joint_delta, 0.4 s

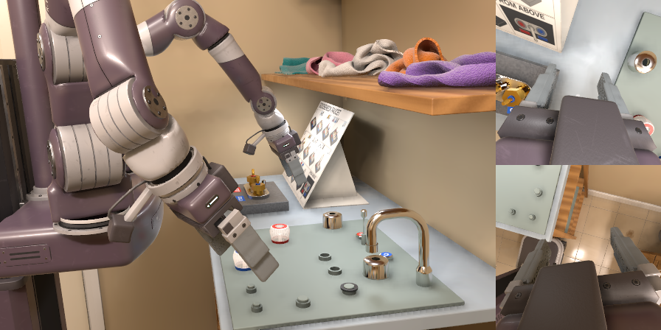R joints 68 5 17 127 50 46 -134, 276 -393 187, 50 23 -83, 43 -90 1, 94. L joints 11 8 43 94 -18 13 12, 488 283 115, 37 14 -92, 13 -99 -10, 66. Torso joints 709. Base. Camera 230 -970 423, 10 97 -21, 99 -12 -6

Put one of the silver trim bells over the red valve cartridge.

R500501500499500501500500 L376563538383471525676500 B500500500
